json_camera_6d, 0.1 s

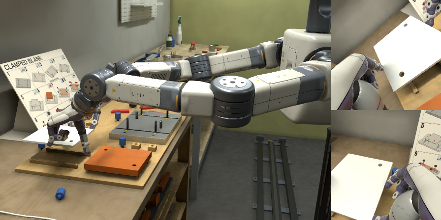R -263 50 1199, -17 94 -30, -97 -10 22, 37, tips 14 11 124, 15 82 125, 6 43 74, -10 40 66, -21 40 59. L -266 99 1044, -6 94 34, 95 16 -28, 69, tips 15 11 123, 15 -103 124, 7 -44 74, -10 -40 66, -22 -39 59. Base. Camera 494, 3 -96 -29
{"right": {"position": [-0.263, 0.050, 1.199], "rotation": [-0.180, -0.325, -0.929, -0.970, -0.100, 0.223], "gripper": 0.037, "thumb": [0.014, 0.011, 0.124], "index": [0.015, 0.082, 0.125], "middle": [0.006, 0.043, 0.074], "ring": [-0.010, 0.040, 0.066], "little": [-0.021, 0.040, 0.059]}, "left": {"position": [-0.266, 0.099, 1.044], "rotation": [0.319, -0.310, 0.896, 0.946, 0.160, -0.282], "gripper": 0.069, "thumb": [0.015, 0.011, 0.123], "index": [0.015, -0.103, 0.124], "middle": [0.007, -0.044, 0.074], "ring": [-0.010, -0.040, 0.066], "little": [-0.022, -0.039, 0.059]}, "base": [0.000, 0.000, 0.000]}

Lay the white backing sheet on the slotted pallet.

{"right": {"position": [-0.260, 0.049, 1.200], "rotation": [-0.176, -0.329, -0.928, -0.970, -0.101, 0.220], "gripper": 0.036, "thumb": [0.018, 0.012, 0.125], "index": [0.016, 0.082, 0.125], "middle": [0.006, 0.043, 0.073], "ring": [-0.010, 0.040, 0.066], "little": [-0.021, 0.040, 0.058]}, "left": {"position": [-0.263, 0.096, 1.049], "rotation": [0.343, -0.314, 0.886, 0.938, 0.166, -0.304], "gripper": 0.069, "thumb": [0.015, 0.011, 0.123], "index": [0.020, -0.105, 0.124], "middle": [0.007, -0.044, 0.074], "ring": [-0.010, -0.040, 0.066], "little": [-0.022, -0.039, 0.059]}, "base": [0.000, 0.000, 0.000]}
